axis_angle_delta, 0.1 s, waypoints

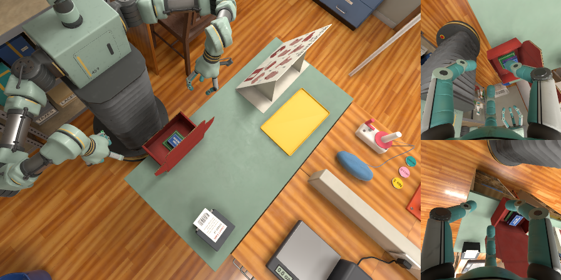R 403 -227 1058, 2 17 -99, 11 98 17, 60, tips 0 -38 146, 33 19 147, -33 19 146. L 458 196 1098, 0 -26 -97, 100 7 -2, 59, tips 0 38 147, 33 -19 147, -32 -19 146. Base. Camera 751 -182 1919, -13 28 -95, 73 68 10

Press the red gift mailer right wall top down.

right position: 0.0 -0.1 -3.9; rotation: 0.99 -0.13 0.04 0.1; gripper: 6.0; thumb: 0.0 0.0 0.0; index: 0.0 0.0 0.0; middle: 0.0 0.0 0.0
left position: -0.1 0.0 -3.9; rotation: -0.32 -0.94 -0.14 0.1; gripper: 6.0; thumb: 0.0 0.0 0.0; index: 0.0 -0.1 0.1; middle: 0.0 0.0 0.0
base: 0.0 0.0 0.0
